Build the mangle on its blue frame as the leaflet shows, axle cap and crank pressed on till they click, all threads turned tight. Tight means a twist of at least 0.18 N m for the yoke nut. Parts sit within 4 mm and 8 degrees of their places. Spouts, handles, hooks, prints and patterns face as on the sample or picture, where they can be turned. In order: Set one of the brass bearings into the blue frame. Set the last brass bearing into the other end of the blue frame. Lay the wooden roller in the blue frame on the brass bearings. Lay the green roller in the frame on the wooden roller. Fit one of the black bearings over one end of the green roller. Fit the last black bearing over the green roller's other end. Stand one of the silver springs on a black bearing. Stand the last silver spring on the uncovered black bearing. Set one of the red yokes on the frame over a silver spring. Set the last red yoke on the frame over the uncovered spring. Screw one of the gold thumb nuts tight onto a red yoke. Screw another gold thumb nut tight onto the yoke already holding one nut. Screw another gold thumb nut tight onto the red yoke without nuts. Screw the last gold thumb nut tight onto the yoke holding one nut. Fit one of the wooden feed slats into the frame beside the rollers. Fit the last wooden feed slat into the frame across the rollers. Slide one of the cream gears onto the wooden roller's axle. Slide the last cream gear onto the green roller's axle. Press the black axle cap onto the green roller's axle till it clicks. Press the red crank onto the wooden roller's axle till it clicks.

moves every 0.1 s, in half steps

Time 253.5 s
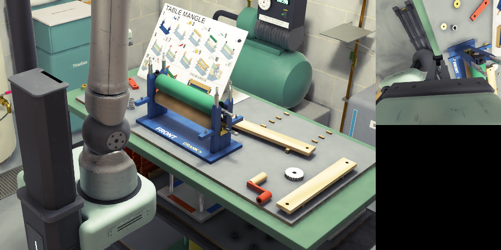C530 R451676635504600505588494547010e461579554

R572440440504544499500
R579442442504544499500
R587446443504546499500
R591450445506546501500
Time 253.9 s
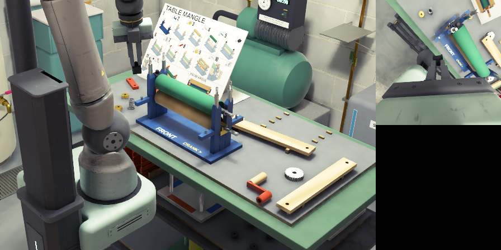C530 R466665624507600507598492518010e434580538

R598454447506546501500
R604462450506546501500
R605468452506546501500
R607474455506546501500
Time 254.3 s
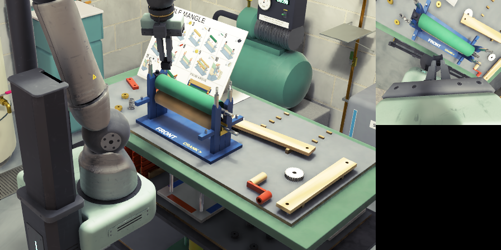C530 R491655611508599510597494478010e430581536

R610480458506546501500
R612488461506546501500
R612496464506546501500
R609510469507546502500
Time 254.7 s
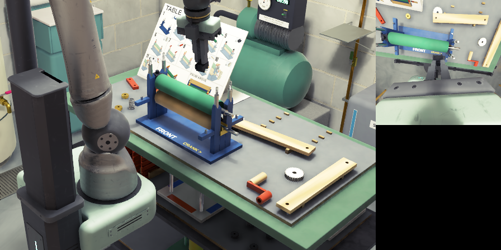C530 R516654603510599511583497445010e438579541

R601524476508544501500
R570544482506530501500
R534558491503516500500
R512566498
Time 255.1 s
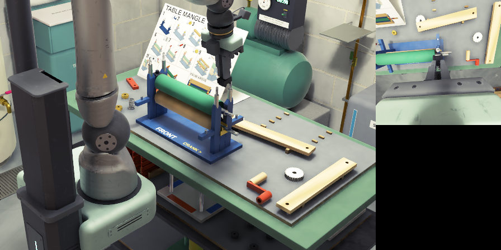C530 R529664600512599512571501429010e451578544

R503566500
R498556501
R498540501
R498522501
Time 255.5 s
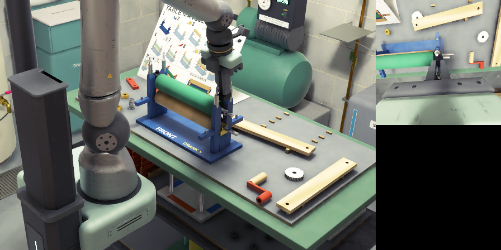C530 R529674600512599512571500429010e456578545

hold
hold
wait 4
R500502500
R499506498
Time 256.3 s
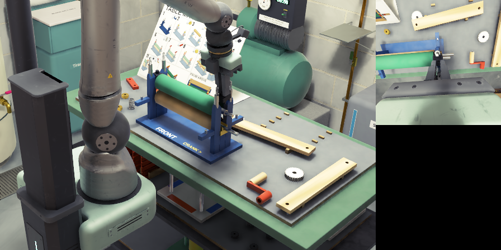C530 R529676600512599512571500429010e457578545

R499510498502498499500
R497512497
R497512497
R497510497
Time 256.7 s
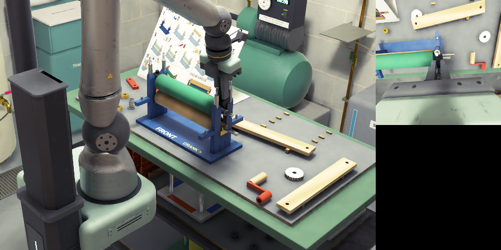C530 R529678600512598513571500430010e457578545

R497510497498500501500
R500508500494500505500
R503508503490500510500
R504512505487500513500
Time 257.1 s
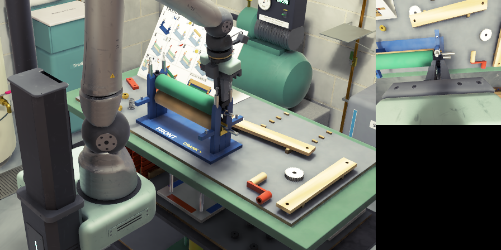C530 R529680600508599509571500430010e461578546

R504508502489500512500
R503508503492500509500
R501510502494500505500
R501510502495500504500
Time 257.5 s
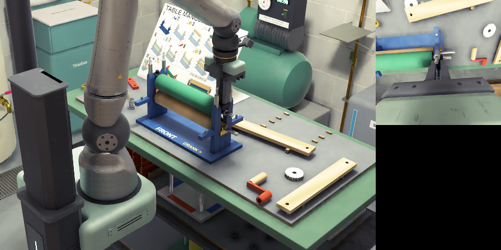C530 R529682600501600501571500430010e469579547

R501506502
hold
hold
R500500500500500500510
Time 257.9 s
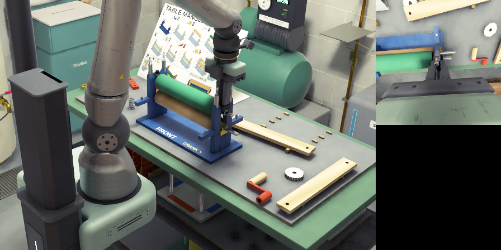C530 R529683600500600500571500430010e470579548

hold
hold
hold
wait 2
R500478500500500500516
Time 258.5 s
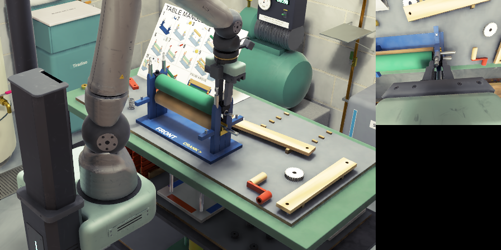C530 R529683600500600500571500430020e470579548

R498454501
R488426504500496500500
R478404510500494500500
R457400519500492500500
